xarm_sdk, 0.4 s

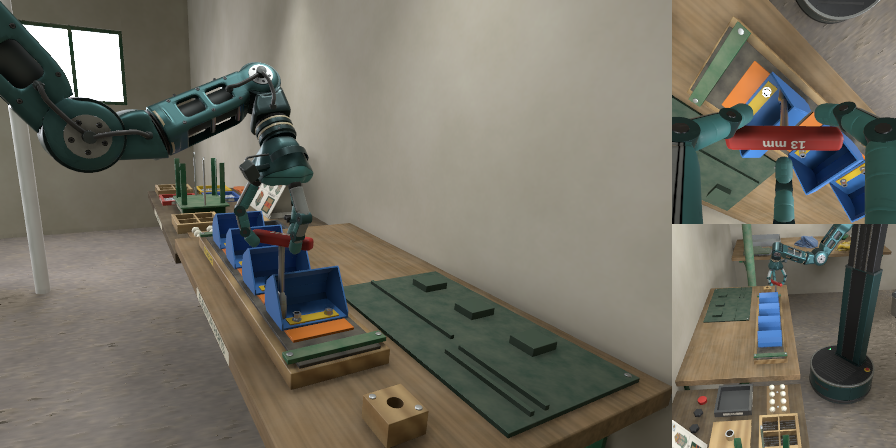R 447 -283 1038, 1 0 -100, 48 88 0, 65, tips 0 -41 152, 36 21 152, -35 20 152. Base. Camera -139 -617 1242, 90 36 -26, 39 -92 4
arm.set_servo_cartesian([446.9, -282.7, 1037.7, 179.8, 0.4, 151.6])
arm.set_gripper_position(376)
arm.move_thumb(0.0, -41.3, 152.3)
arm.move_index(35.6, 20.6, 152.2)
arm.move_middle(-35.1, 20.3, 152.5)
base.move(0.0, 0.0, 0.0)

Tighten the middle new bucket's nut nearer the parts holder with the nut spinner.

arm.set_servo_cartesian([446.2, -282.0, 1037.5, 179.9, 0.5, 151.5])
arm.set_gripper_position(338)
arm.move_thumb(0.0, -36.3, 152.3)
arm.move_index(31.1, 18.1, 152.2)
arm.move_middle(-30.6, 17.8, 152.5)
base.move(-0.1, 0.0, 0.0)
